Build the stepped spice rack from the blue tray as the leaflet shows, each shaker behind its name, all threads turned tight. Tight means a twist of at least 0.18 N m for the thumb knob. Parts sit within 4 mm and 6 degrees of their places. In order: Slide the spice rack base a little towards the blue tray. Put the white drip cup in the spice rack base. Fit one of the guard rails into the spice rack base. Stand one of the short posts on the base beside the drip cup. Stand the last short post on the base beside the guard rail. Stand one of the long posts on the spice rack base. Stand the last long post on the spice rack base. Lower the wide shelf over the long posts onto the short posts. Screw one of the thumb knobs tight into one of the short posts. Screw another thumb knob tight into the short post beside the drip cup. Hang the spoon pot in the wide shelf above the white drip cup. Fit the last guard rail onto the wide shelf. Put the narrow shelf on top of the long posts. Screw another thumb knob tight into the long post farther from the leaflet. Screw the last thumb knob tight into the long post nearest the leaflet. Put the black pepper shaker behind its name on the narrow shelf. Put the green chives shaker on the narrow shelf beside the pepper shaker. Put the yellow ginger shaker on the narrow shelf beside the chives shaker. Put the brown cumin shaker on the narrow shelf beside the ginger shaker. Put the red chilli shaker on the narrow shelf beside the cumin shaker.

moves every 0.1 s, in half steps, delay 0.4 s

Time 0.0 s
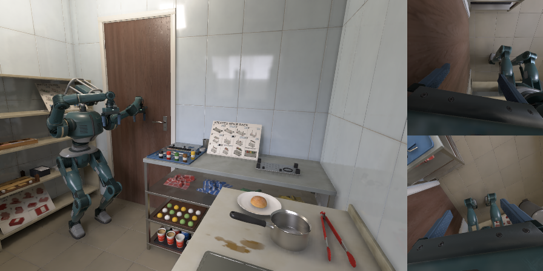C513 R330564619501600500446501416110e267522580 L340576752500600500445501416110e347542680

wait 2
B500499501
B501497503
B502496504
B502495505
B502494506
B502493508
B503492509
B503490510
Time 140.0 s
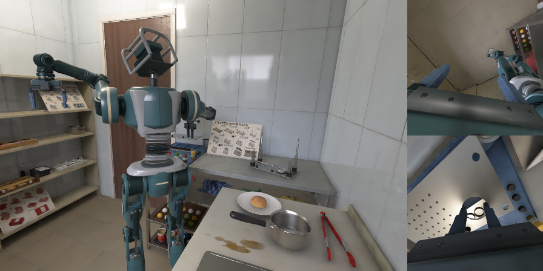C513 R472596673500600501571501430038e519537611 L315523492500600500590501544110e346489557

R532474412500506502500
R542474413500506502500
R550472416500508502500
R555474421498508502500
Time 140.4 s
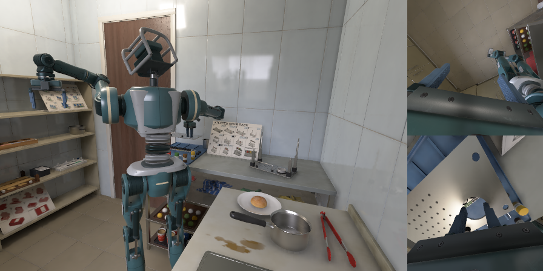C513 R474590654500600502567502426038e533533602 L315523492500600500590501544110e346489557

R561474425498506502500
R566476428500506500500
R570476431500506500500
R574476433e540434398
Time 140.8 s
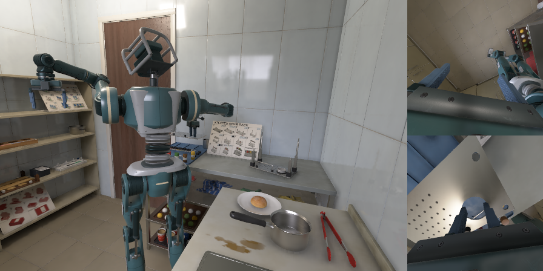C513 R485584633499600502563502423038e547524589 L315523492499600500590501544110e346489557

R579478436500504502500e529436391
R581478440500506502500e519440388
R582478443500506500500e509446386
R584480445500506500500e499454389
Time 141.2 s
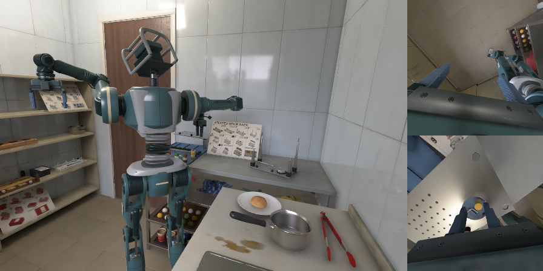C513 R498580620500600501561501421038e557510570 L315523491499600500590501544110e346489557

R584480447e491460390
R586480449502504500500e484470395
R585482451502506498500
R587482455
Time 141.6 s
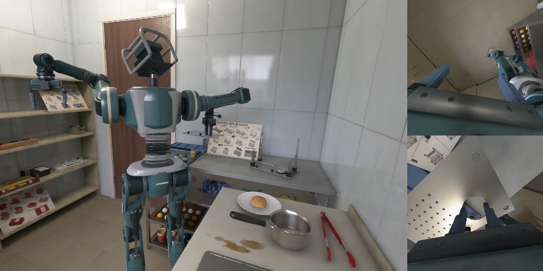C513 R516576607499600501558501419038e559498545 L315523491499600500590501544110e346489557

R589482456500504500500
R585484457500504500500
R565488468500504500500e484502455
R543490480e492506473
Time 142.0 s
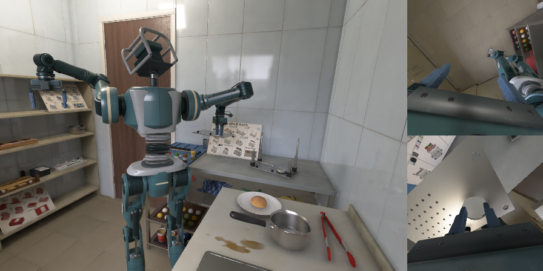C513 R534572596500600502555502417038e555493525 L315523491499600500590501544110e346489557

R532492486e495508479
R530492488e503546474
R530494488502502500500e511602465
R530494488e512646471
